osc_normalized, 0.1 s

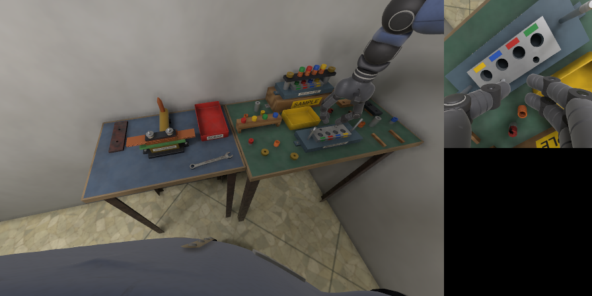R 730 -287 78, 0 -1 -100, 19 98 -1, 22, tips 0 -23 177, 15 22 178, -15 22 178. Base. Camera 127 14 555, 57 16 -80, 27 -96 -1

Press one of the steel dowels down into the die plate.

[-0.005, -0.009, -0.034, 0.000, 0.000, 0.000, 0.71, 0.000, 0.000, 0.000, 0.000, 0.000, 0.000, 0.000, 0.000, 0.000, 0.000, 0.000, 0.000]
